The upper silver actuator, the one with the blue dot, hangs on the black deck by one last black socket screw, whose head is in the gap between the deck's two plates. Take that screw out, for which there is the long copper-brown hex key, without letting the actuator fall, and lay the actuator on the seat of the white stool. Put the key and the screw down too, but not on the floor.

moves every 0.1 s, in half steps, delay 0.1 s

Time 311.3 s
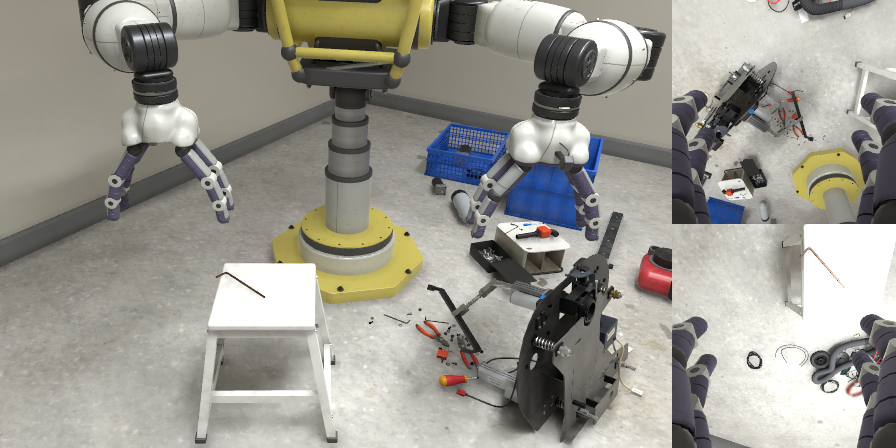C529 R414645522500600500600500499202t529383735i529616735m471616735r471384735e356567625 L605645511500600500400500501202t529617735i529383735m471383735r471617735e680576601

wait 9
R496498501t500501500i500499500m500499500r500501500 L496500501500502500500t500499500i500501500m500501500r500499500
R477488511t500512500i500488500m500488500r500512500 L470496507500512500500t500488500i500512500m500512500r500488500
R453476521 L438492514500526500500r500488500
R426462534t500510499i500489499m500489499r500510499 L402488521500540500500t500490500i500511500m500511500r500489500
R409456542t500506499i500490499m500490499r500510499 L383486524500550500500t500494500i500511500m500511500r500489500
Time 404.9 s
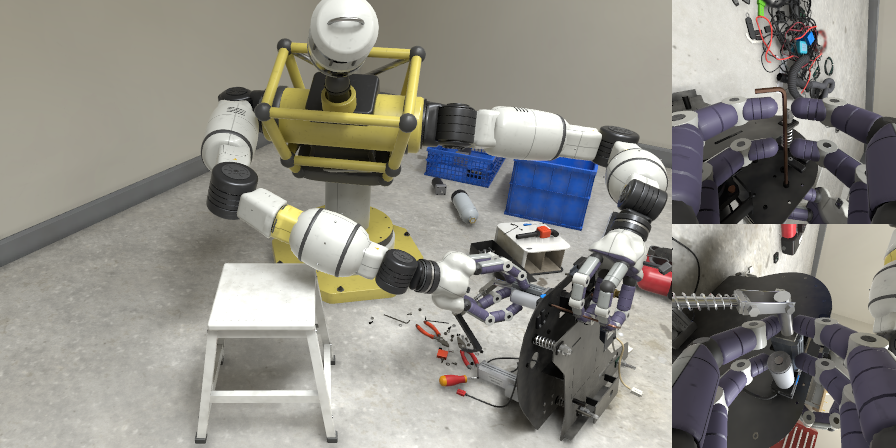C529 R619720555593529521523407530012t529485734i529523735m471528734r471469734e435664582 L652712512449557436450419468015t530520710i529480711m471480711r471521710e721672683

L504504501460508540500e477592551
L506504500463506537500e475590534
L504504499467504532500e469598520
L503502497476504524500e472584508
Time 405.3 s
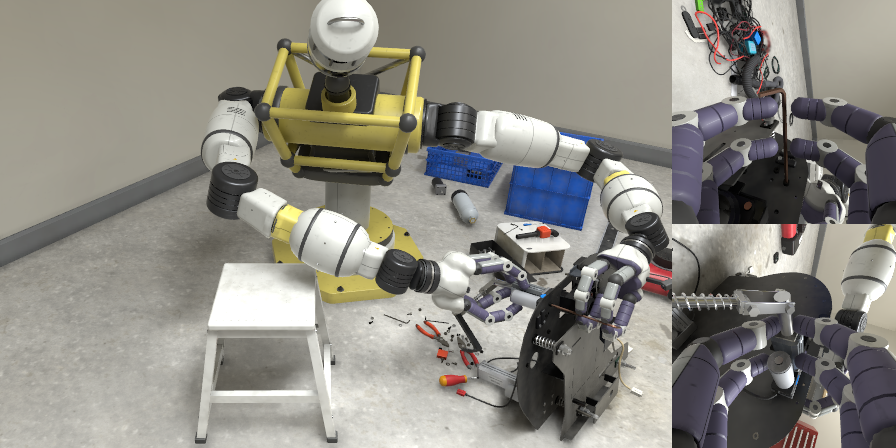C529 R619720555593529521523407530012t529485734i529523735m471528734r471469734e435664582 L652710512435524428472404494015t530520710i529480711m471480711r471521710e716690690

L501502499487502513500
hold
hold
hold
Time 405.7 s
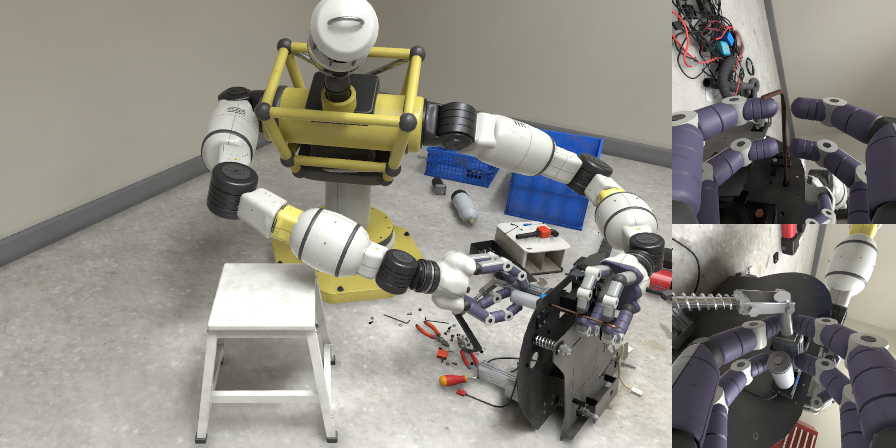C529 R619720555593529521523407530012t529485734i529523735m471528734r471469734e435664582 L652710511432512427480402502015t530520710i529480711m471480711r471521710e714697690

Lt500495500i500505500m500505500r500496501
L500500500
Lt500496500i500505500m500505500r500495500
Lt500496500i500505500m500505500r500495500
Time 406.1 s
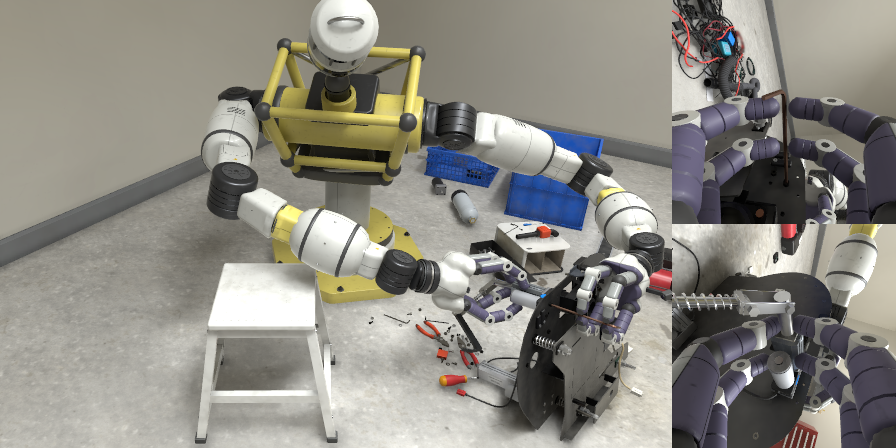C529 R619720555593529521522407530012t529485734i529523735m471528734r471469734e435664583 L652710511433513427480402502007t530516710i529483711m471483711r471518711e714696690

Li500505500m500505500r500495500
Lt500496500i500501500m500505500r500500499
Lt500496500r500500499
Lt500498498i500506497m500505497r500493497
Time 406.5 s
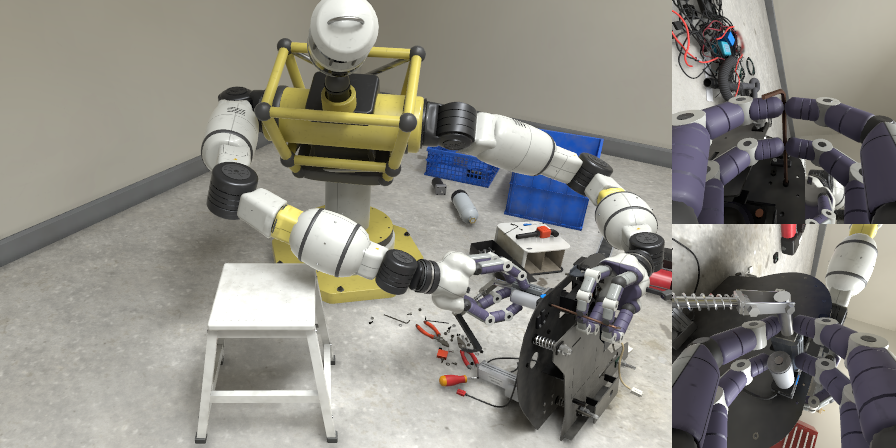C529 R619720555593529521522407530012t529485734i529523735m471528734r471469734e435664583 L652710511433513427480402502000t530513711i529487711m471489711r471515712e714696690

Lt500498497i500508496m500506495r500492496
Lt500499499i500506498m500505497r500493498
Lt500498499i500505498
Li500505498r500493498
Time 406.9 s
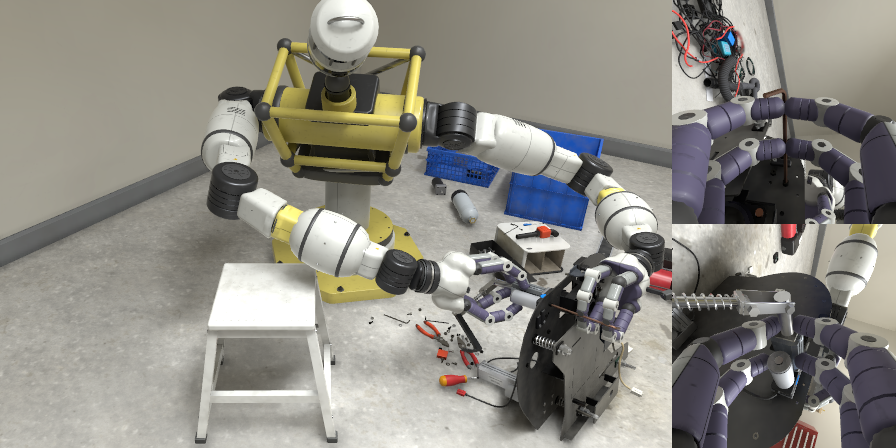C529 R619720555593529521522407530012t529485734i529523735m471528734r471469734e435664582 L653710511432513427480402502000t530511710i529489711m471491710r471514711e714696690

Lt500497498i500506497m500505498r500492497
Lt500496498i500507496r500491496
Lt500496497m500506497
L500500503506498494500t500495497i500508495m500507497r500490495e507480501
L500496508517496483500i500509495r500489495e520442506
L499490510525494472500t500495496i500510494m500508496r500488494e528412503
